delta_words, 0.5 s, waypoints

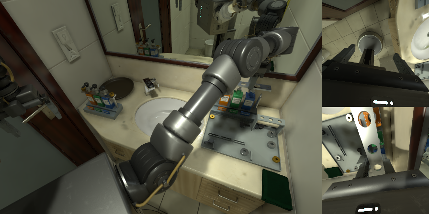R 397 482 600, 0 100 0, 38 0 92, 37. L -425 347 305, 0 100 0, 84 0 55, 110. Base. Camera 690, -6 71 70, 100 9 0

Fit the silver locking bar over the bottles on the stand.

R left 1 down 28 away 16 cw 1 close 8 L right 0
